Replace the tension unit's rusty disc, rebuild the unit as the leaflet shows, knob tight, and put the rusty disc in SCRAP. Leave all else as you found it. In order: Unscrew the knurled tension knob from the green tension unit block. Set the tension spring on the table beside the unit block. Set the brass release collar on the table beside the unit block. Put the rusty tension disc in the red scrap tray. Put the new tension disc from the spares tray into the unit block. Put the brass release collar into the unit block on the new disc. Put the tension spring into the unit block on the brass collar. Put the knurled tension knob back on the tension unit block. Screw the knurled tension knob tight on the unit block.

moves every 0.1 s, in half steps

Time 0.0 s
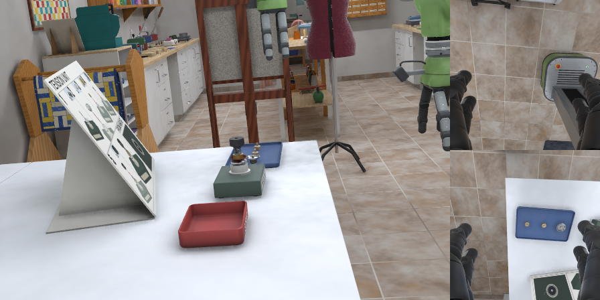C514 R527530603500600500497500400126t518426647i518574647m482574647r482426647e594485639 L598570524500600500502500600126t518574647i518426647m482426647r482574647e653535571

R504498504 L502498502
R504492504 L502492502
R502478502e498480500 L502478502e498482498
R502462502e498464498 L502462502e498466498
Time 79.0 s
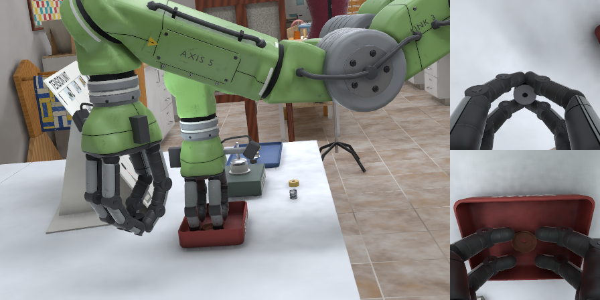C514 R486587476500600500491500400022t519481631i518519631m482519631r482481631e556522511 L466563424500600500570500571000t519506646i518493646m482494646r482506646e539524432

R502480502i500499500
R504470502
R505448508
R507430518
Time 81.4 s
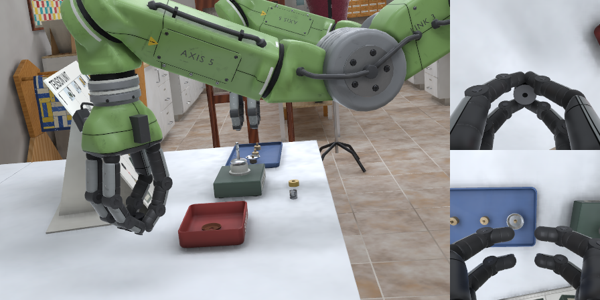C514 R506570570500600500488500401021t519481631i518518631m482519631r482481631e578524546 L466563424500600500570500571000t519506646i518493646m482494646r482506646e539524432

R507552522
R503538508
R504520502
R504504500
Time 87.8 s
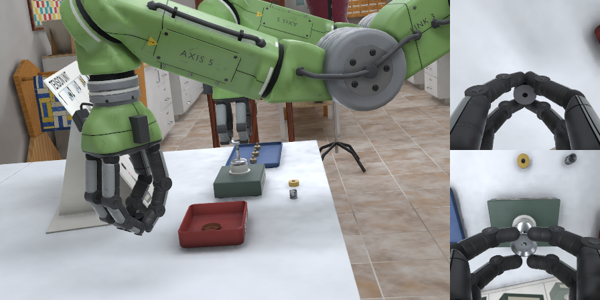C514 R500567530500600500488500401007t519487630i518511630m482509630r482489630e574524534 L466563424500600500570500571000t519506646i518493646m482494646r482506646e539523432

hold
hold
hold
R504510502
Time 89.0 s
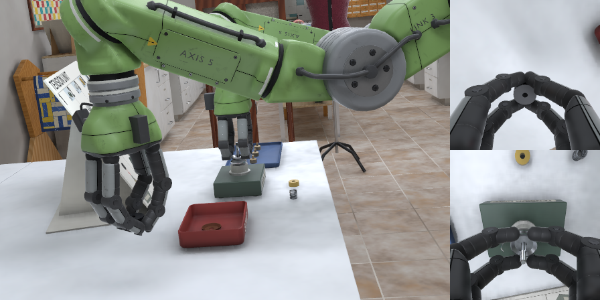C514 R500575530500600500488500401007t519487630i518511630m482509630r482489630e575527534 L466563424500600500570500571000t519506646i518493646m482494646r482506646e539523432

hold
Rm500499499
Rt500499500i500500499m500501500r500500499
R502496500t500497500i500504500m500506500r500496500
Rt500495501i500507501m500509501r500493501
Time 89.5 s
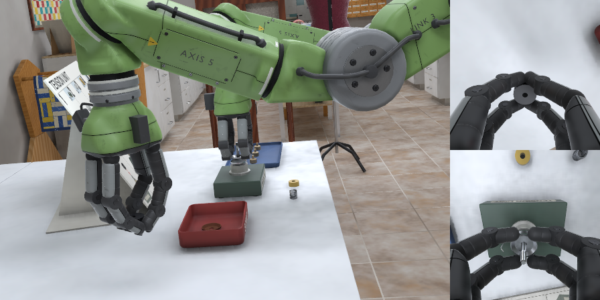C514 R500574530500600500488500401009t519486630i518512630m482510629r482488630e575527534 L466563424500600500570500571000t519506646i518493646m482494646r482506646e539523432

R504496502t500495501i500507501m500508501r500493501
R504496502
R502494500r500498500
R502484500
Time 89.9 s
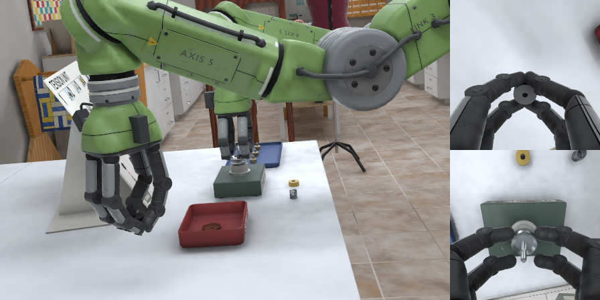C514 R500574530500600500488500401021t519481631i518518631m482518630r482481631e575527534 L466563424500600500570500571000t519506646i518493646m482494646r482506646e539523432

R502472502
R502460502
R506452500
R520456499
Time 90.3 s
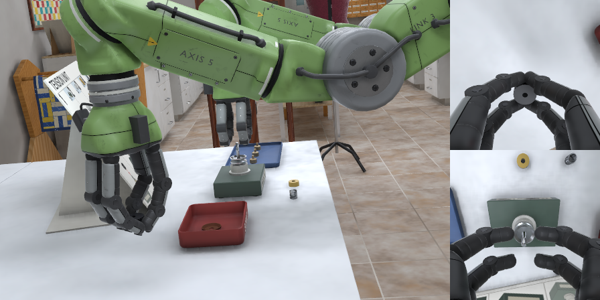C514 R500566530500600500488500401021t519481631i518518631m482518630r482481631e575523534 L466563424500600500570500571000t519506646i518493646m482494646r482506646e539523432

R536470498
R558486494
R574502491e566498502 Le498500500
R574522491e568508501
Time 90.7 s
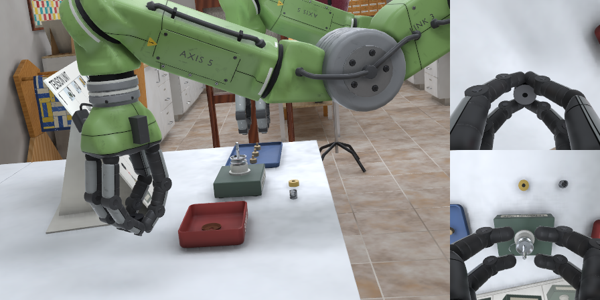C514 R511562529500600500488500401021t519481631i518518631m482518630r482481631e585522535 L466563424500600500570500571000t519506646i518493646m482494646r482506646e539523432

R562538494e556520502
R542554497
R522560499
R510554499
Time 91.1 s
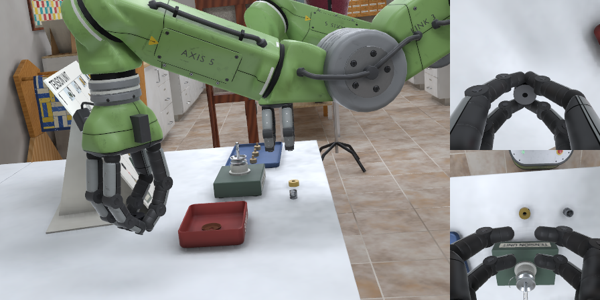C514 R521573528500600500488500401021t519481631i518518631m482518630r482481631e595528535 L466563424500600500570500571000t519506646i518493646m482494646r482506646e539524432

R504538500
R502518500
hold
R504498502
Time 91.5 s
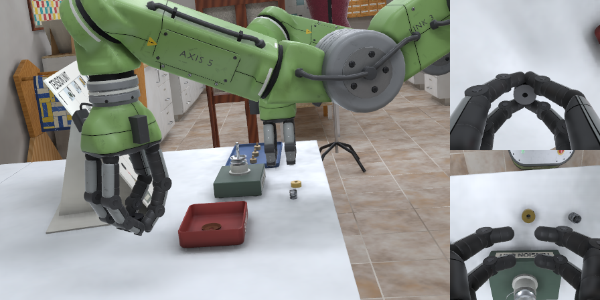C514 R521578527500600500488500401021t519481631i518518631m482518630r482481631e596531535 L466563424500600500570500571000t519506646i518493646m482494646r482506646e539524432

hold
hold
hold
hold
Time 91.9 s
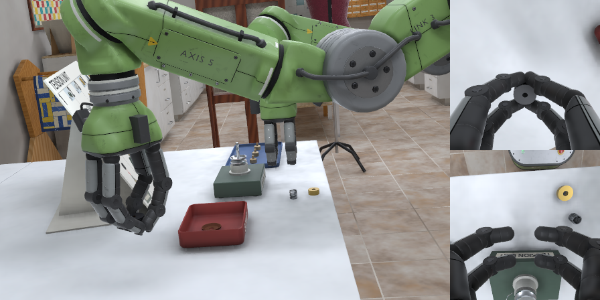C514 R521578528500600500488500401021t519481631i518518631m482518630r482481631e596531535 L466563424500600500570500571000t519506646i518493646m482494646r482506646e539524432

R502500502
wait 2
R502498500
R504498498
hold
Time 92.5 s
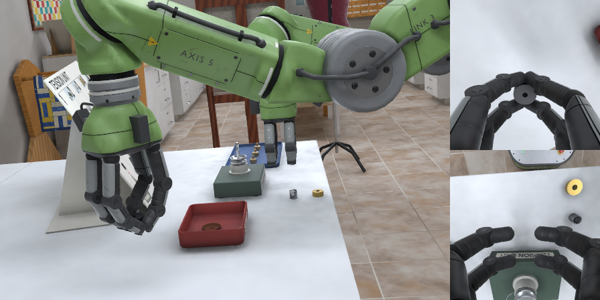C514 R521578527500600500488500401021t519481631i518518631m482518630r482481631e596531535 L466563424500600500570500571000t519506646i518493646m482494646r482506646e539524432

R504500498
R506500496
R508498495500498500500
R508498493500488500500
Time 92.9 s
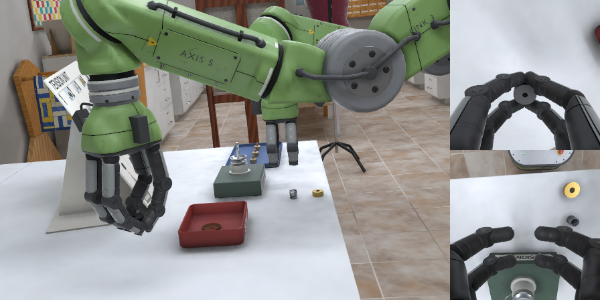C514 R522578527500600500488500401021t519481631i518518631m482518630r482481631e597531535 L466563424500600500570500571000t519506646i518493646m482494646r482506646e539524432

R508498493500476500500
R508500493500466500500
R510500493500464500500
R509500491500464500500
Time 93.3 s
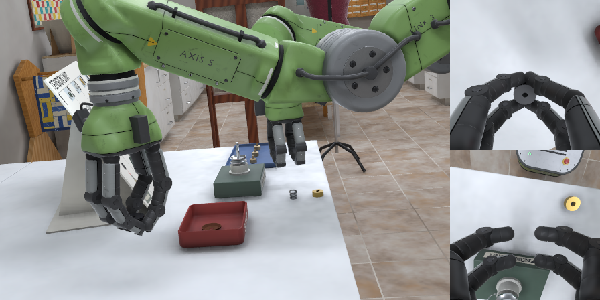C514 R523578525500600500511500401021t519481631i518518631m482518630r482481631e598530535 L466563424500600500570500571000t519506646i518493646m482494646r482506646e539524432

R509498489500462500500
R509500489500462500500
R509500489500464500500
R511498489500464500500
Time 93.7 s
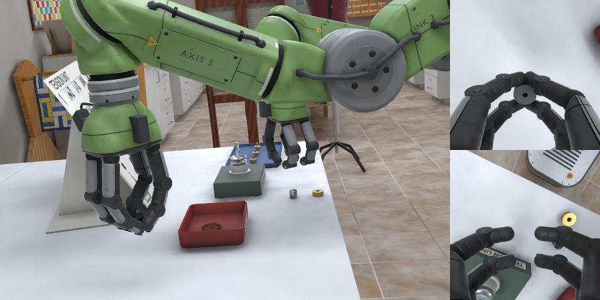C514 R524578523500600500535500406021t519481631i518518631m482518630r482481631e600529535 L466563424500600500570500571000t519506646i518493646m482494646r482506646e539524432

R513500489500464500500
R513500487498464500500
R513498487498462500500
R513498487500462500500
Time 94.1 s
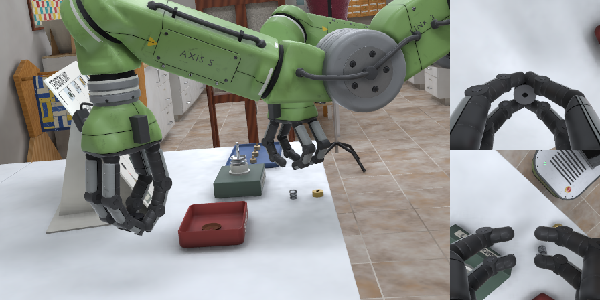C514 R527578520500600500563500422021t519481631i518518631m482518630r482481631e602528535 L466563424500600500570500571000t519506646i518493646m482494646r482506646e539524432

R513500485500464500500
R513500485500464500500
R515500485500464500500
R515498485500464500500
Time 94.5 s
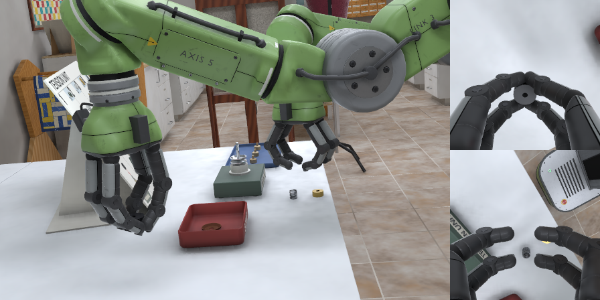C514 R530578516500600500582500443021t519481631i518518631m482518630r482481631e603527535 L466563424500600500570500571000t519506646i518493646m482494646r482506646e539524432

R513498485500464500500
R513500487498464500500e506490502
R513500487498464500500e508490501
R511498487500462500500e506492502 Le498500500
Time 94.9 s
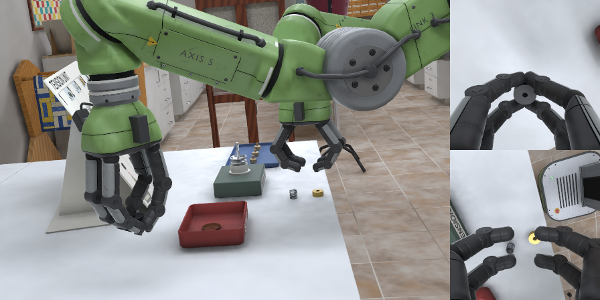C514 R532578513500600500595500468021t519481631i518518631m482518630r482481631e605525536 L466563424500600500570500571000t519506646i518493646m482494646r482506646e539523432

R511498487500462502500e504496502
R511500489500464500500e506496502
R511500489500464500500e502494502 Le498500500
R509498489500464500500
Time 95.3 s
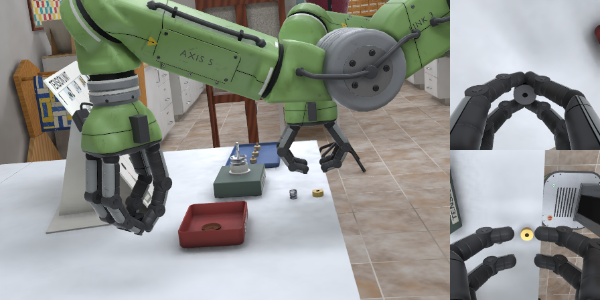C514 R534578510500600501600500496021t519481631i518518631m482518630r482481631e606524536 L466563424500600500570500571000t519506646i518493646m482494646r482506646e539524432

R509498491500464500500
R510500493498464500500
R509500491498464500500
R509498491500462500500
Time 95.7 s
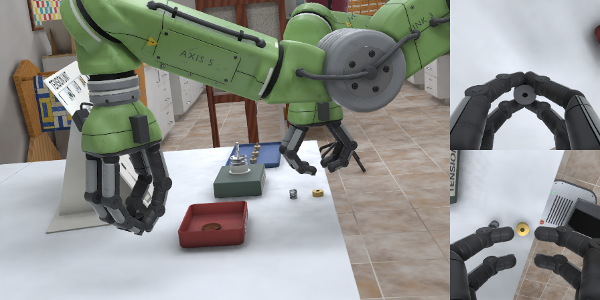C514 R536578508500600500597500524021t519481631i518518631m482518630r482481631e607523536 L466563424500600500570500571000t519506646i518493646m482494646r482506646e539524432

R508498493500462500500e500506500
R506500496500464500500
R506500496500464500500
R508500495500464500500
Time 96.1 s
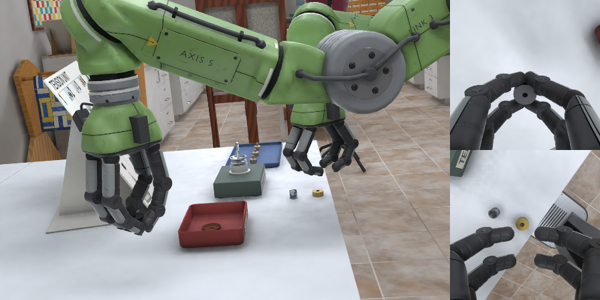C514 R537578507500600500586500550021t519481631i518518631m482518630r482481631e608523537 L466563424500600500570500571000t519506646i518493646m482494646r482506646e539524432

R506498498500464500500
R504498498500464500500e500506500
R504500498500466500500 Le498496500
R504500500500478500500
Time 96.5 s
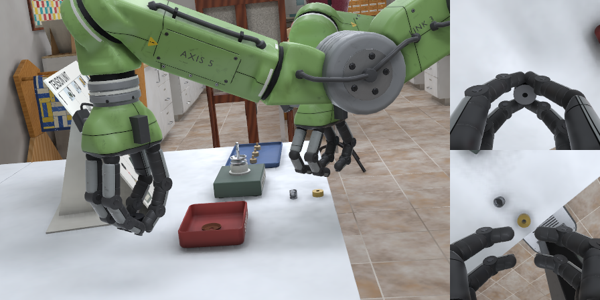C514 R537578506500600500569500572021t519481631i518518631m482518630r482481631e608523537 L466563424500600500570500571000t519506646i518493646m482494646r482506646e539524432

R502498500
hold
hold
R502512502
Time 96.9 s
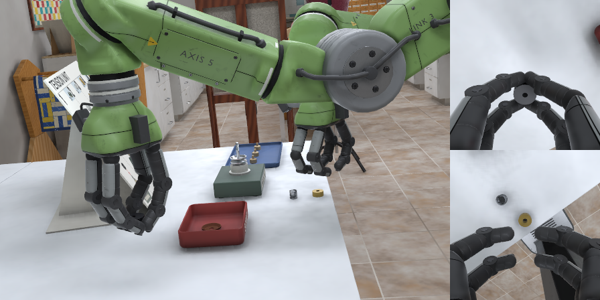C514 R537578506500600500567500574021t519481631i518518631m482518630r482481631e608523537 L466563424500600500570500571000t519506646i518493646m482494646r482506646e539524432

R502526502
R502534500
R502538500
R502534502
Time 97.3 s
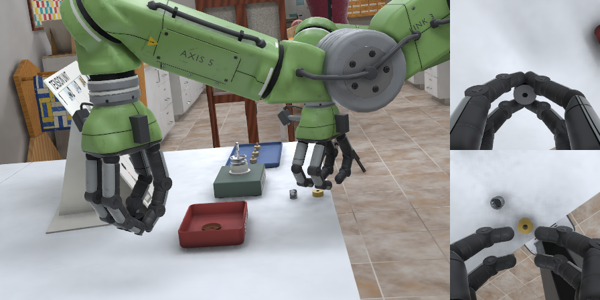C514 R537586506500600501567499574021t519481631i518518631m482518630r482481631e608526537 L466563424500600500570500571000t519506646i518493646m482494646r482506646e539524432

R504524502
R504512502
hold
hold
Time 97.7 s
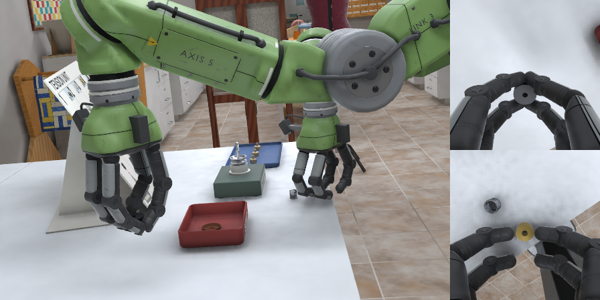C514 R538589506500600500567500574021t519481631i518518631m482518630r482481631e608527537 L466563424500600500570500571000t519506646i518493646m482494646r482506646e539524432

Rt500504500i500497500m500497500r500503500
Rt500506500i500495500m500495500r500505500
Ri500495500r500505500
Rt500501500i500499500m500495500r500505500
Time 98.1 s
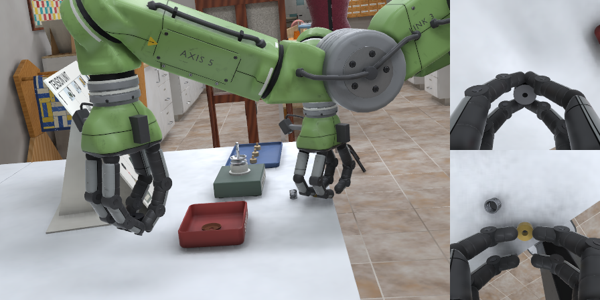C514 R537589506500600500567500574015t519485631i518516631m482514630r482486631e608527537 L466563424500600500570500571000t519506646i518493646m482494646r482506646e539524432

Rt500498499i500500499m500495500r500505500
Rm500495500r500505500
Rm500495500r500505500
Rm500495500r500505500
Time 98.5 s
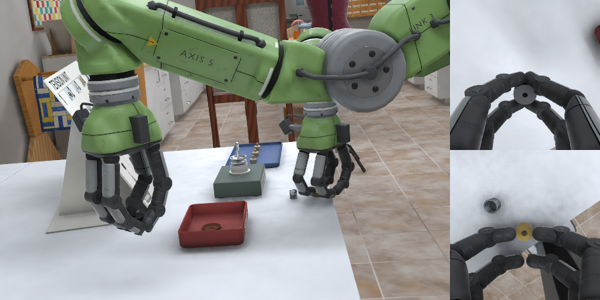C514 R538589506500600500567500574017t519483630i518516630m482509631r482491631e608527537 L466563424500600500570500571000t519506646i518493646m482494646r482506646e539524432

Rm500495500r500505500
Rt500504499i500496499m500498498r500503498
Rt500503500i500498500m500498499r500503499
Rt500506500
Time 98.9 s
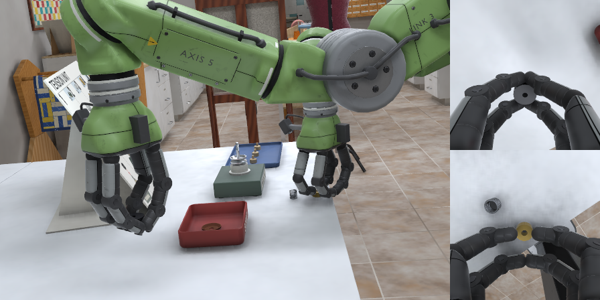C514 R537589506500600500567500574014t519485631i518515630m482507631r482494631e608527537 L466563424500600500570500571000t519506646i518493646m482494646r482506646e539524432

Rt500502499i500498499m500496498r500503498
Rt499503498i500494497m500494497r500506496
hold
R502498502t500504498m500493497r500507497
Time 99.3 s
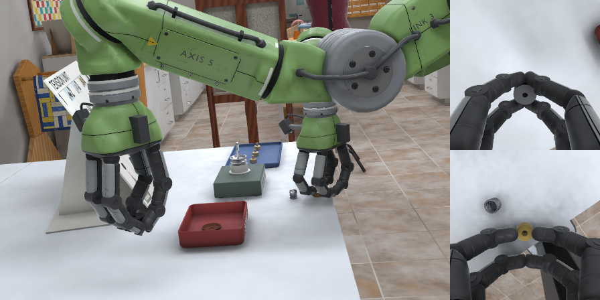C514 R538589506500600500567500574014t518485631i518515630m482506630r482494630e608527537 L466563424500600500570500571000t519506646i518493646m482494646r482506646e539524432

hold
R502496500
R502494500
R502492500
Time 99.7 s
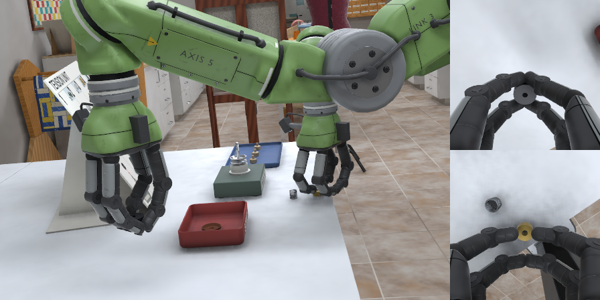C514 R538588506500600500567500574013t519486631i518515630m482506631r482494631e608527537 L466563424500600500570500571000t519506646i518493646m482494646r482506646e539524432

R502490502
R502486502
R502484502
R502484500
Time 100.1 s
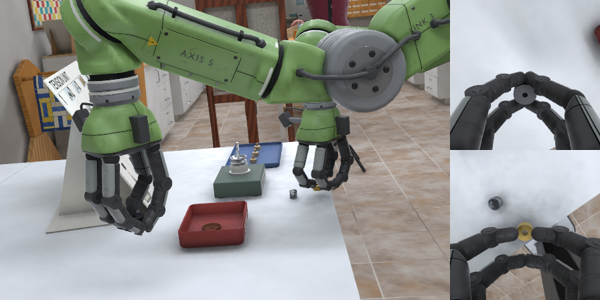C514 R538585506500600500567500574013t519486631i518515630m482506631r482494631e608526537 L466563424500600500570500571000t519506646i518493646m482494646r482506646e539524432

R500484500
R502482500500504500500
R502480502500510500500
R502478502500520500500
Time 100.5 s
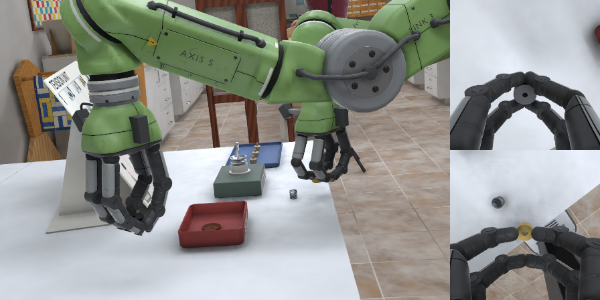C514 R537581506500600500571500570013t519486631i518515630m482506631r482494631e608525537 L466563424500600500570500571000t519506646i518493646m482494646r482506646e539524432

R502476500500532500500
R502472500500536500500
R500470502500536500500
R498470504500536500500
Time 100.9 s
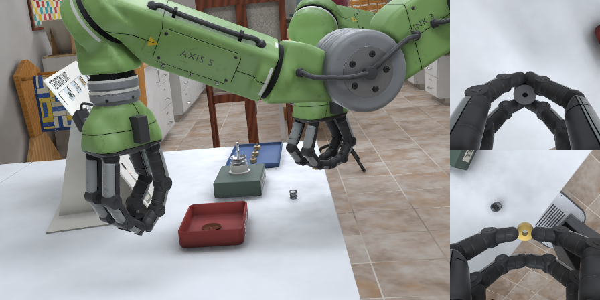C514 R537575506500600500587500548013t519486631i518515630m482506631r482494631e608524537 L466563424500600500570500571000t519506646i518493646m482494646r482506646e539524432

R496470504500536500500
R494470506500536500500
R490472507500536500500
R487474509500536500500
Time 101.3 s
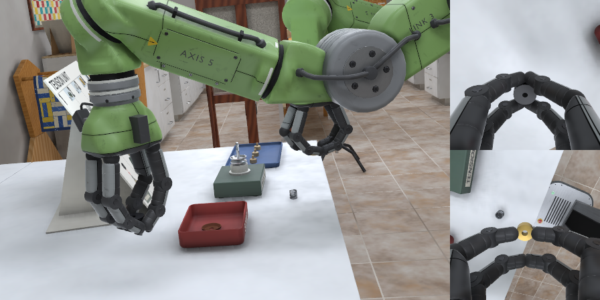C514 R535569507500600500597500522013t519486631i518515630m482506631r482494631e606522536 L466563424500600500570500571000t519506646i518493646m482494646r482506646e539524432

R485476511500536500500
R483478513500536500500
R481482515502536500500
R477482516502536500500
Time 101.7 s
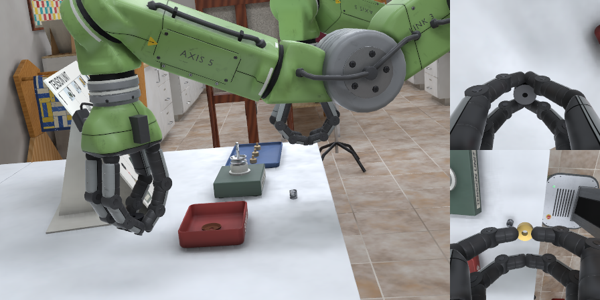C514 R530564510500600501600500494013t519486631i518515630m482506631r482494631e602521535 L466563424500600500570500571000t519506646i518493646m482494646r482506646e539524432

R475484516500536500500
R473488518500536500500
R473490518500536500500
R473490520500536500500
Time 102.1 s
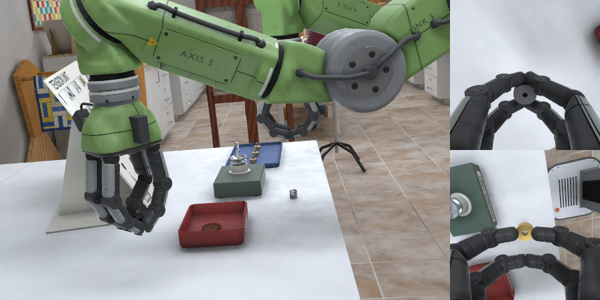C514 R524562514500600500594500467013t519486631i518515630m482506631r482494631e596521533 L466563424500600500570500571000t519506646i518493646m482494646r482506646e539524432

R473492520500536502500
R473492518500536502500
R473494518500536500500
R471496520500536500500t500504497i499495498
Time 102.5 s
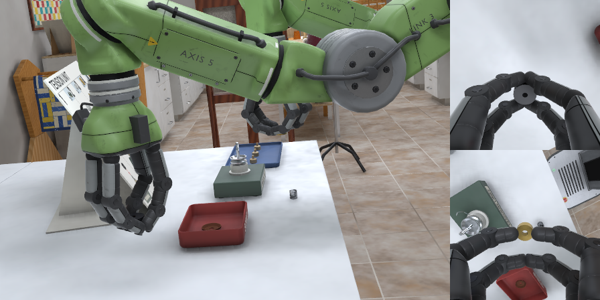C514 R517561518500600500582500442013t519486631i518515630m482506631r482494631e590521533 L466563424500600500570500571000t519506646i518493646m482494646r482506646e539524432

R471498520500536502500e474496500
R473498520500536502500e474496500
R473498518500536502500e472498500
R473498518500538500500e472496500
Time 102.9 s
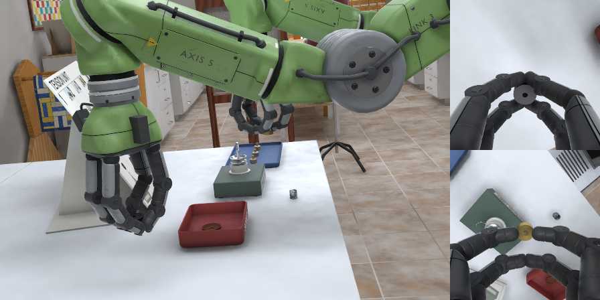C514 R511561522500600500562500422013t519486630i518515631m482506631r482494631e585520533 L466563424500600500570500571000t519506646i518493646m482494646r482506646e539524432

R473498520500536500500e472494502
R471498520500536502500e472496502
R473500520500536502500
R475498518500536500500
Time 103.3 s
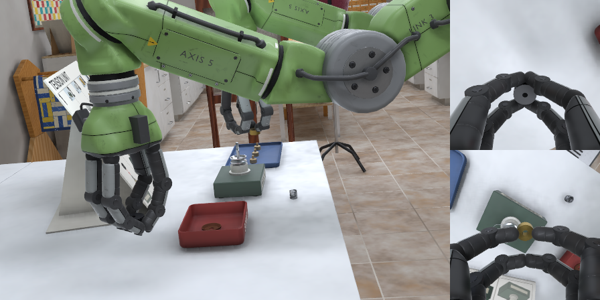C514 R504561526500600500538500408013t519486630i518515631m482506631r482494631e579519533 L466563424500600500570500571000t519506646i518493646m482494646r482506646e539524432

R475498518500536500500
R477498516500536502500
R479500515500536502500
R481500513500536502500
